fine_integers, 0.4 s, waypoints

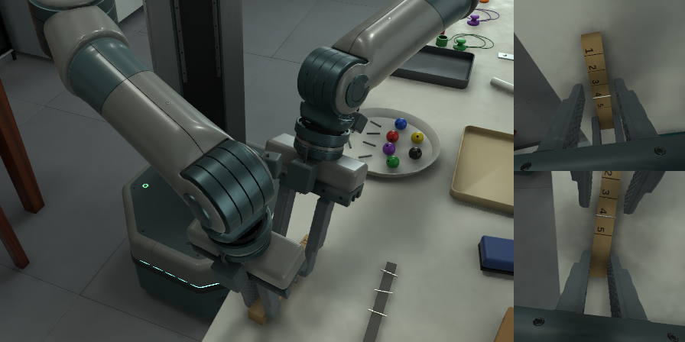R 775 -79 23, -14 17 -98, 76 65 0, 22. L 723 -20 32, 22 -26 -94, 76 65 0, 39. Camera 1182 -196 619, -73 20 -65, 28 96 -1
77549,-7860,2289,-12243,-26700,-1401,2167,72307,-1991,3222,11735,25655,-2055,3935

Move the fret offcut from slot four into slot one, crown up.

77582,-7863,2241,-12233,-26662,-1388,1173,73555,-3299,4074,11742,25642,-2024,3935
